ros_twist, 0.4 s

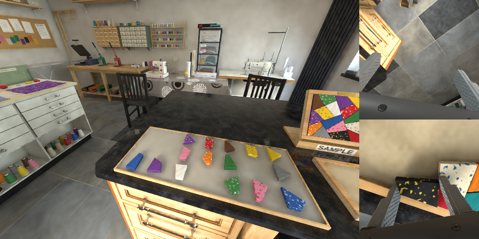R 47 -655 37, 0 -1 -100, -5 -100 1, 59. L 218 263 433, 0 0 -100, 0 100 0, 110. Base. Head -23 31. Camera 123 -35 413, 79 -34 -51, -39 -92 0

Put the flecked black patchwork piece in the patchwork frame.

right_twist: {linear: {x: -0.002, y: 0.001, z: 0.000}, angular: {x: 0.00, y: 0.00, z: 0.00}}
right_gripper: {position: 0.074}
left_twist: {linear: {x: 0.000, y: 0.000, z: 0.000}, angular: {x: 0.00, y: 0.00, z: 0.00}}
left_gripper: {position: 0.110}
cmd_vel: {linear: {x: 0.000, y: 0.000}, angular: {z: 0.000}}
head: {pan: 0.00, tilt: 0.00}
